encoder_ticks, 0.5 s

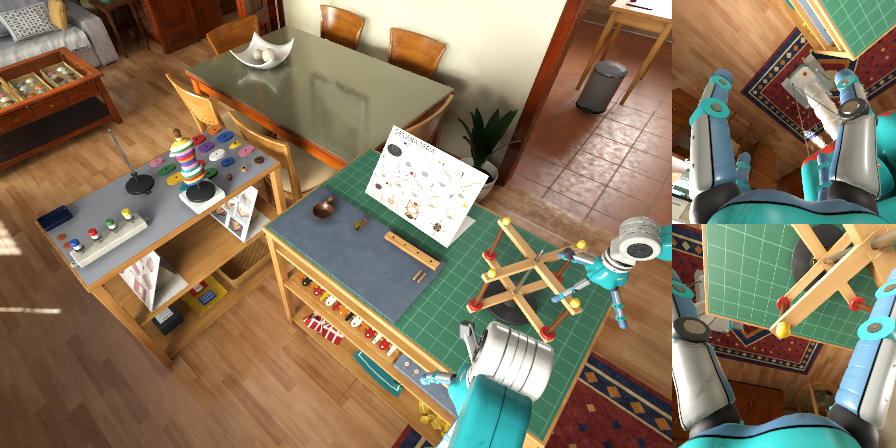R joints 32 113 -43 113 -72 71 -45, 325 -527 306, 3 1 -100, -49 -87 -2, 126, tips 0 -103 101, 103 0 101, 0 102 103, -103 0 101. L joints 111 24 -65 74 -72 105 -13, 419 -12 492, 1 0 -100, 0 -100 0, 126, tips 0 73 123, 73 0 123, 0 -73 123, -73 0 123. Torso joints 557. Base. Camera 450 234 1133, 45 -47 -76, -74 -67 -2
2414,3337,1560,3333,1224,2860,1530,126,0,-103,101,103,0,101,0,102,103,-103,0,101,3308,2326,1312,2890,1234,3237,1899,126,0,73,123,73,0,123,0,-73,123,-73,0,123,557,0,0,2048

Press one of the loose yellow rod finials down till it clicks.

2481,3149,1588,3114,1148,3040,1468,126,0,-105,98,105,0,100,0,105,98,-105,0,100,3308,2327,1312,2892,1234,3237,1899,126,0,73,123,73,0,123,0,-73,123,-73,0,123,557,0,0,2048
